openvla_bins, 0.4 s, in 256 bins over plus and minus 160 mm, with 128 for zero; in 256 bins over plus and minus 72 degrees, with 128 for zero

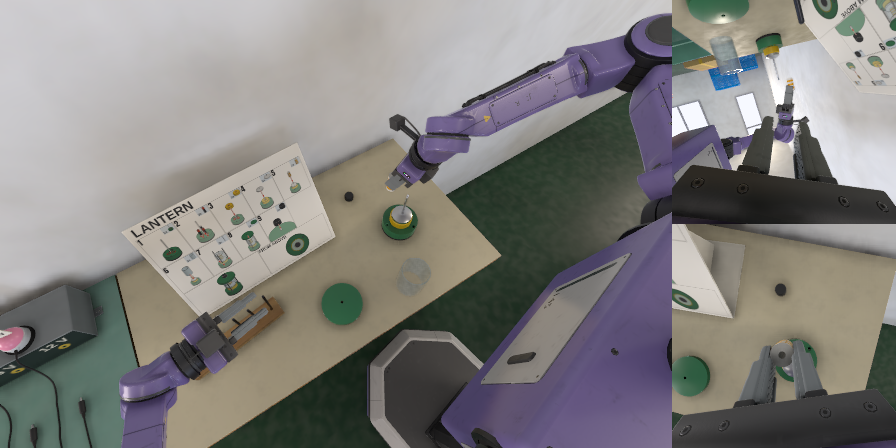R 144 -107 742, -27 25 93, 60 -72 36, 23. L -156 158 592, 72 -54 44, -59 -81 -3, 27. Base. Camera 814, -3 -47 -88

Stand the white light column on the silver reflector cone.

157 143 119 128 128 128 42 128 128 128 128 128 128 72 128 128 128
